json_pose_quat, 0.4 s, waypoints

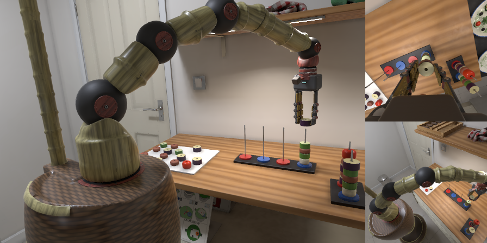R 759 -307 215, 0 0 -100, -18 -98 0, 44. Base. Camera -320 -594 482, 73 65 -23, 65 -76 -8
{"arm": {"position": [0.759, -0.307, 0.215], "rotation": [0.000, -0.996, 0.092, -0.002], "gripper": 0.044}, "base": [0.000, 0.000, 0.000]}

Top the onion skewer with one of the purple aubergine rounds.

{"arm": {"position": [0.758, -0.307, 0.190], "gripper": 0.043}}
